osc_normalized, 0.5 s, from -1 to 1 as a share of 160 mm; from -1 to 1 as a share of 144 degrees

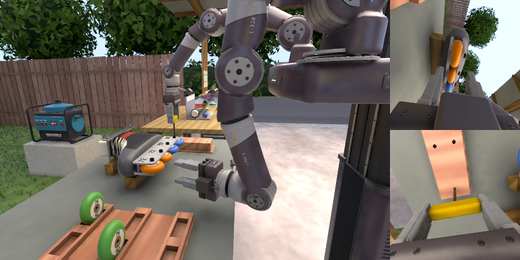R 553 -308 150, 0 0 -100, -1 100 0, 84. L 394 125 90, 95 -32 0, 0 0 100, 42. Base. Camera 226 653 353, 22 -94 -25, -98 -22 -2

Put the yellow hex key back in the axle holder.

[0.003, 0.002, -0.132, 0.000, 0.001, 0.000, -1.00, 0.000, 0.000, 0.000, 0.000, 0.000, 0.000, 0.10, 0.000, 0.000, 0.000]
